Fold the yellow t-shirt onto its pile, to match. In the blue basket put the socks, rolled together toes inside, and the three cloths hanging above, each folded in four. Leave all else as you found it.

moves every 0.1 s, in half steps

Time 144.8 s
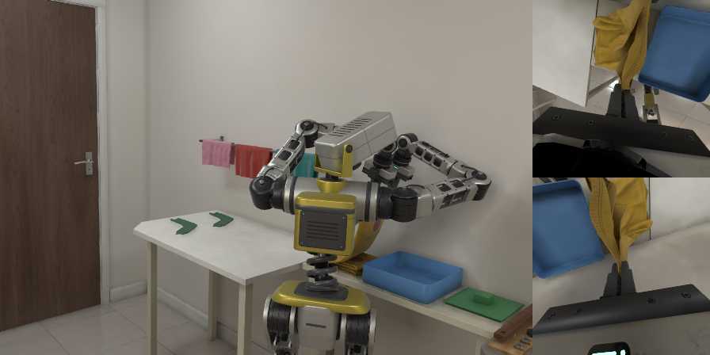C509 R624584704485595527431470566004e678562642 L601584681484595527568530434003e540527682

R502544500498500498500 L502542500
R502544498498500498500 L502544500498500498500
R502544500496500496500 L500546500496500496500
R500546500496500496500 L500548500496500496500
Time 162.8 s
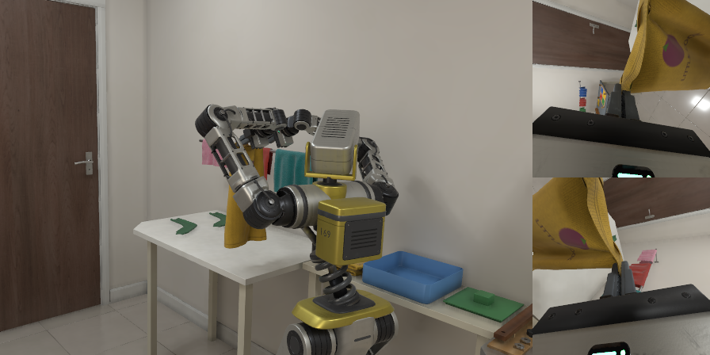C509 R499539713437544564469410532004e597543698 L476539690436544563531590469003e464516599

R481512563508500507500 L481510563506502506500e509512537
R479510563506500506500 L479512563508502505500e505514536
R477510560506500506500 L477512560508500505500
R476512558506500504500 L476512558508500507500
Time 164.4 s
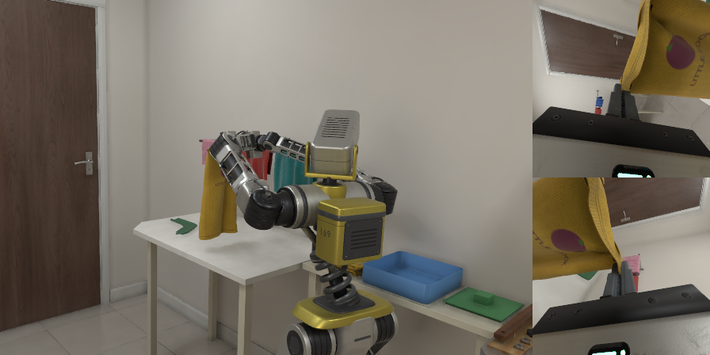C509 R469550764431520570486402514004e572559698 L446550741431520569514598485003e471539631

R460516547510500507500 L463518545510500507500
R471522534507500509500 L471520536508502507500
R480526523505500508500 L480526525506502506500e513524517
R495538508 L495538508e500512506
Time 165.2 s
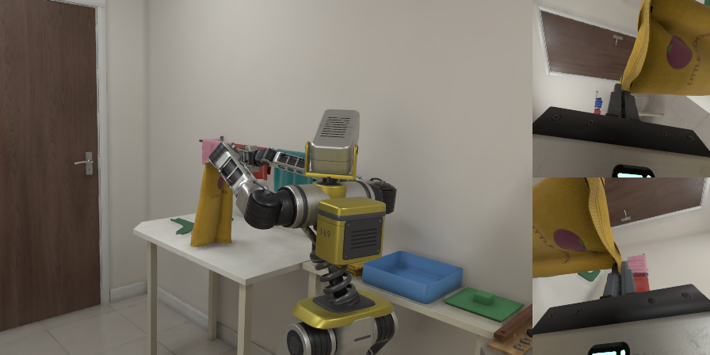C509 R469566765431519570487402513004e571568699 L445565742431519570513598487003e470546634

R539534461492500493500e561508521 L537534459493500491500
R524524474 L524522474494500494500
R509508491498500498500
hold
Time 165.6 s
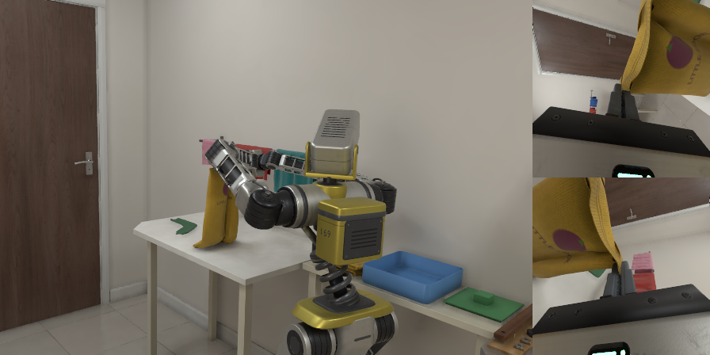C509 R473570761432523569484403516004e579569702 L450569738432523569516597483003e467543631

hold
hold
hold
hold
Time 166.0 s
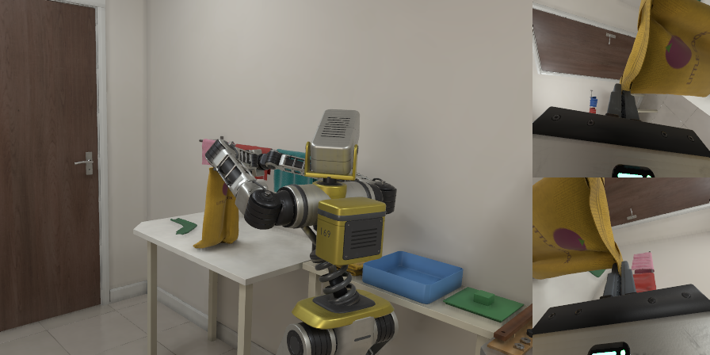C509 R473570761432523569484403516004e579569702 L450569738432523569516597483003e467544632

hold
R515516483498500498500 L515518485498500498500
R530534468494500496500 L530536468496500496500e495490492
R539544463494500494500 L537542463494500496500e495488490
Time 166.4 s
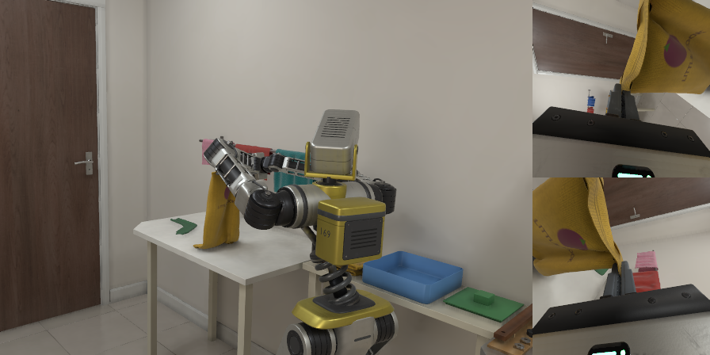C509 R476573757432525569483403518004e583570703 L453573735432525569518597482003e467543630

R537544463494500494500 L537542463494500496500
R535546464494500494500 L535544462494498494500
R535544464492500493500 L535544464494498494500
R535546464492500493500 L535546464492500493500
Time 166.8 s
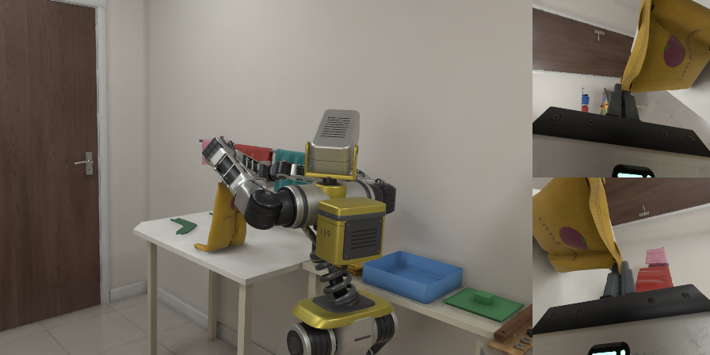C509 R485584749434532568478405523004e592574705 L461583726433531567522595478003e465542629

R535546464494500494500 L535546464492500493500
R535546464494500496500 L535546464494500494500e504500502
R535544464494500496500 L537546465496500496500
R535546464496500496500 L535544464496500498500
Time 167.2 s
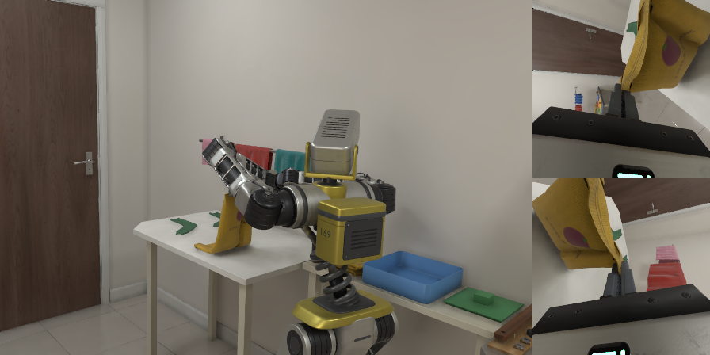C509 R492593741435537566474407526004e599578705 L469593718435536566526593474003e465542629

R533546464496500496500 L535546464494500496500
R533546464496500496500 L535546464
R535544466496500496500e530512496 L535546464496500496500
R535546466496500496500e530508496 L533546466496500496500
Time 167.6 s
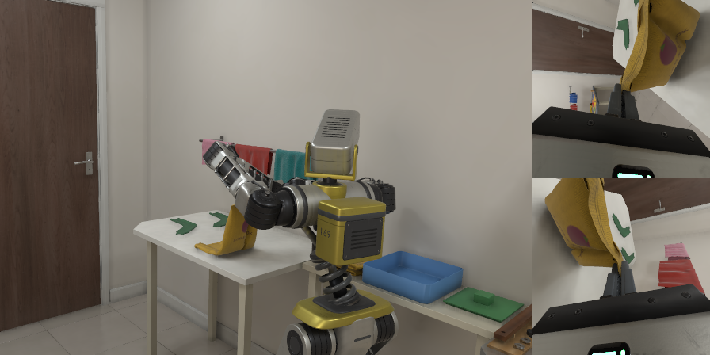C509 R500603733436540565472408529004e606582704 L476603711436540565528592471003e466545631

R533546466496500496500e529516494 L533546466494498496500
R533548464496500496500e527520494 L535548466
R533548466494500496500 L535546466496500496500
R533548466 L533548466496500496500
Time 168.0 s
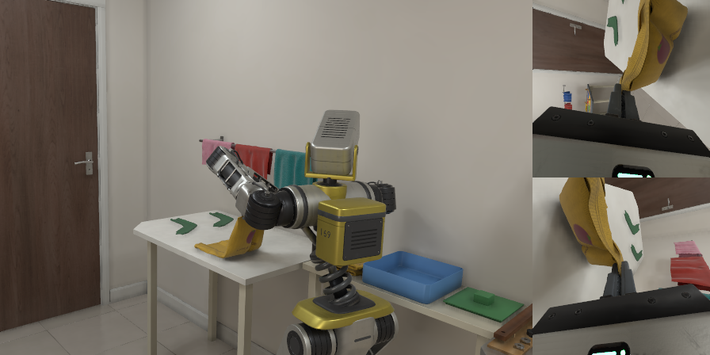C509 R507613726437544564469410532004e612586703 L484613703437544564531590469003e468549634

R533546466496500498500 L533546466496500496500e513516515
R533548466496500496500 L533548466496500496500
R532548468496500496500 L533548466494500498500
R531550466 L530550468496500498500
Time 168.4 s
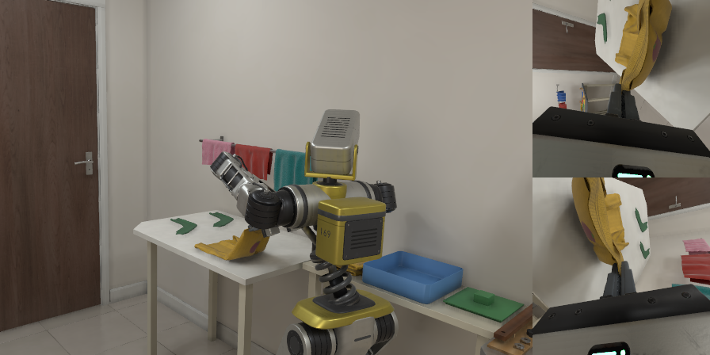C509 R514623719438547563467412533004e617590701 L491623696438547563533588466003e471554638

R532550468498500498500 L530550468498500498500
R530550468498500498500 L532550468498500498500
R530548470498500498500 L530550468498500498500
R530550468498500498500 L530550468498500498500e525532516
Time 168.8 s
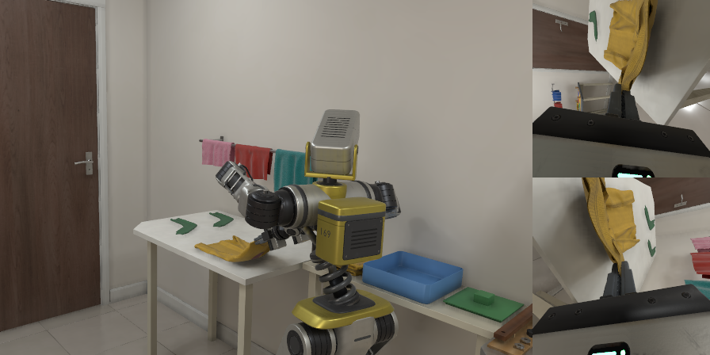C509 R521634712439548563466412534004e622595698 L497634689439549562534587465003e475562642

R530550468498500498500 L530548470
R528546472498500498500 L528546472498500498500
R524542476 L524542476
R518534479 L520534479
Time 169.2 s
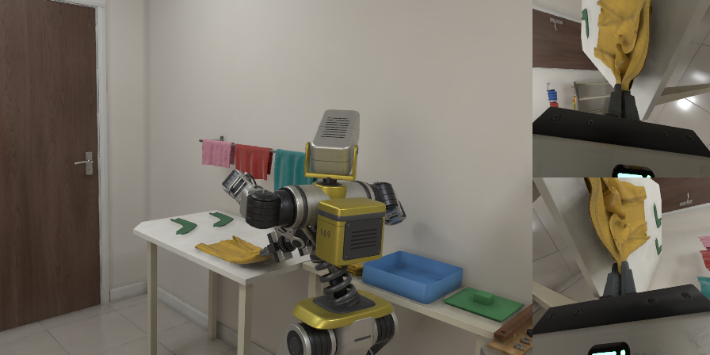C509 R526643706439550562465413535004e626600695 L503643684439550562535587465003e480570644

R513526485498500500500 L515526485498500500500
R509514493 L507514492
hold
hold
hold
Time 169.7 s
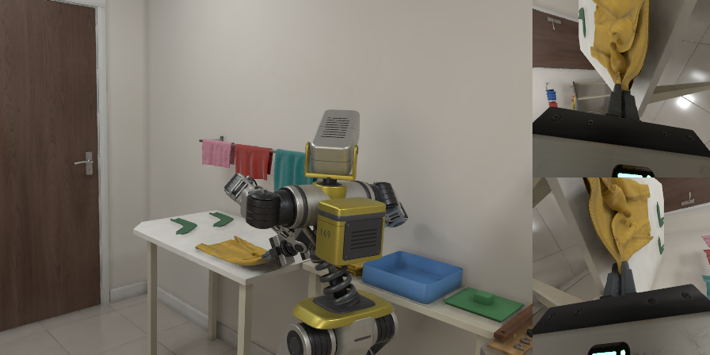C509 R528646705439550562465413536004e627601694 L504646682439550562535587464003e482573645

hold
R502510496e498498502 L504508496
R507520492 L509518493
R511530491 L511530489
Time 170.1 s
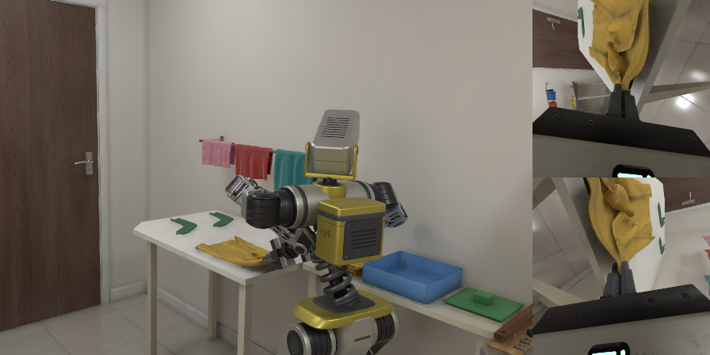C509 R528649704439550562465413536004e627602694 L505648681439550562535587464003e483574645

R513536489500498498500 L513536489e510540501
R511540489 L513540491e506548498
R509540491 L509540491e504546496
R507534492 L505532492e500540494
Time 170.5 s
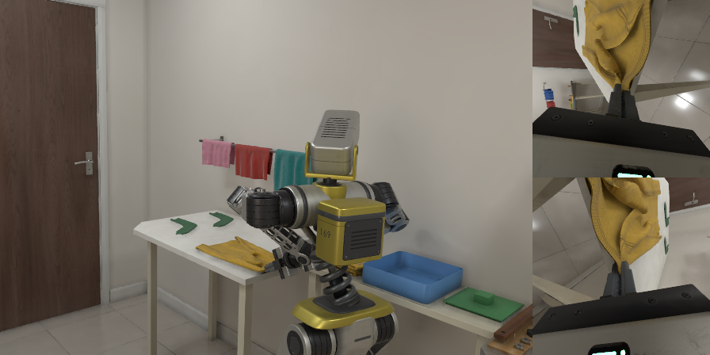C509 R531657702439550561464414535004e628605692 L508657679439550562535587464003e485584645

R504522496500500500512 L504520496500500500513e500526496
R500508500 L500508500e496510498
R496496504500500500527 L498494504500500500518
R494486506 L494488506
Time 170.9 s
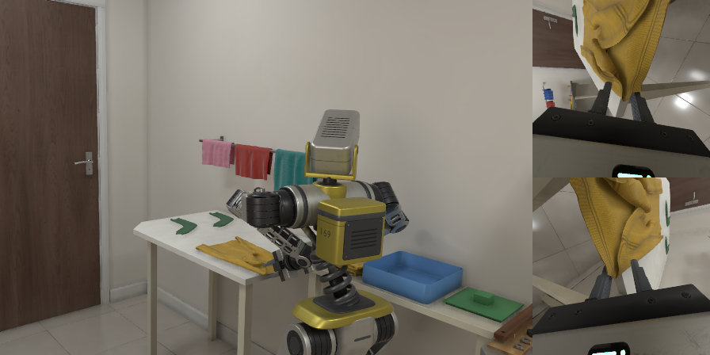C509 R530658702439550561465413535034e628606691 L508658679439550561535587464034e484587645

R494488506500500500516 L494490506500500500516
R498498504 L496500504
R498510502500500500512 L498510502500500498512
R502520498 L502518498
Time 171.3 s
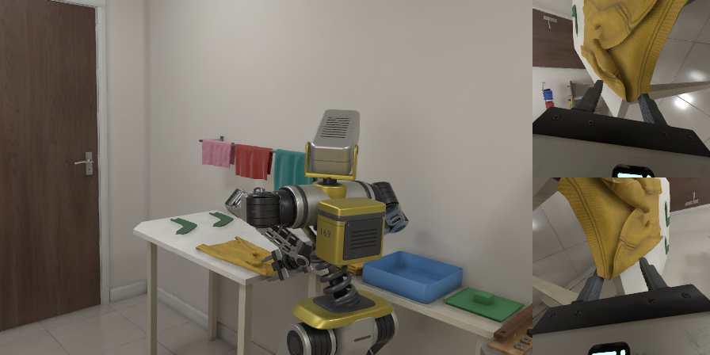C509 R530658703439550562465413535062e627606692 L507658680439550561536586465062e483586644

R506522494500500500504 L507522492500500500504e504526496
R513520487 L513520487e504532494
R517514481 L517516481e512526497
R526506474 L526504474
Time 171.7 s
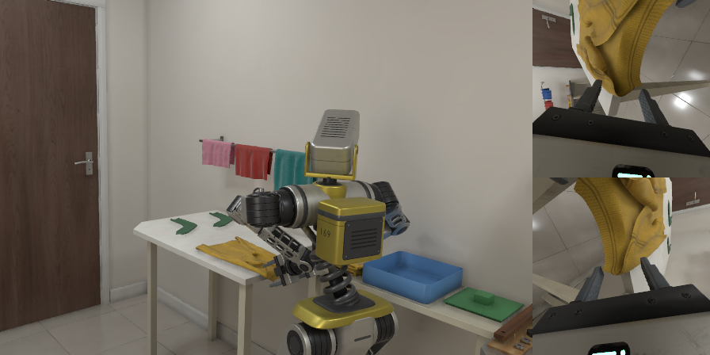C509 R533662700439550561465413535066e629608690 L510662677439550561535587465066e485591644

R532494468500500500494 L532492468500500500494
R530476470 L528476470
R520462477 L520464477
R509472489 L511472489
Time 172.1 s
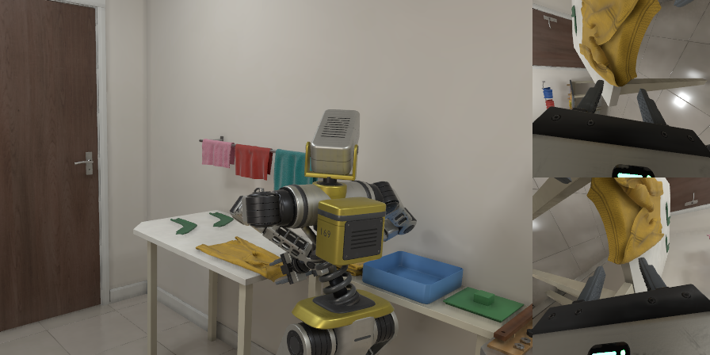C509 R538657694439550561465413535060e634606688 L515656671439550562535587465060e487592644

hold
R500500502
hold
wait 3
R504492496492504497497 L502492496499498492497
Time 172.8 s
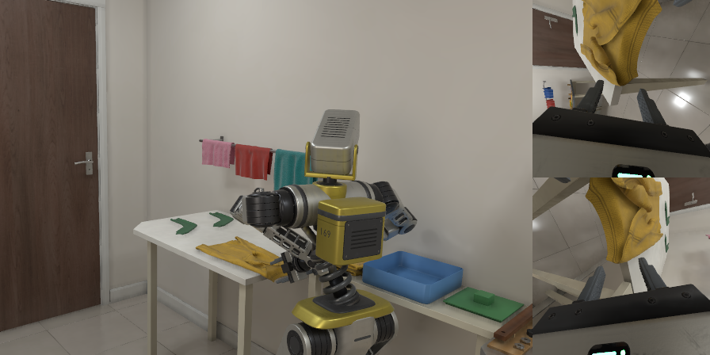C509 R538656694439550561465413535060e634606688 L515656671439550561535587465060e488591644

R508482495484508497500 L507482492497494484494
R510470495474512496500 L507472490494488475500
R510466495468514494494 L505466490492486471497e462480493
R508466495468514494500 L503466490492486467500e460468493
